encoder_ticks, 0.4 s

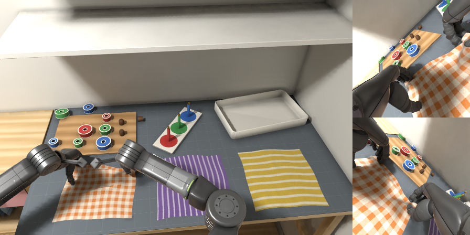R joints 117 26 -91 80 -109 69 -132, 694 -83 24, -1 -1 -100, 98 17 -1, 4, tips 16 44 121, 20 57 124, 4 68 124, -12 61 121, -28 90 109. L joints 111 27 -83 77 65 -70 43, 711 102 15, 1 0 -100, -99 17 -1, 66, tips 15 -6 125, 21 -88 126, 3 -87 125, -12 -88 122, -27 -86 110. Torso joints 97. Base. Camera 39 -187 855, 74 -8 -67, -10 -100 1
3383,2340,1008,2954,807,2828,548,4,16,44,121,20,57,124,4,68,124,-12,61,121,-28,90,109,3309,2351,1102,2923,2792,1250,2541,66,15,-6,125,21,-88,126,3,-87,125,-12,-88,122,-27,-86,110,97,0,0,2048

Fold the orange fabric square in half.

3383,2339,1008,2950,808,2827,546,0,16,46,120,20,52,123,4,68,124,-12,61,122,-28,90,109,3305,2349,1100,2919,2791,1253,2540,44,15,-19,125,21,-81,126,4,-84,125,-12,-82,122,-28,-84,109,96,0,0,2048
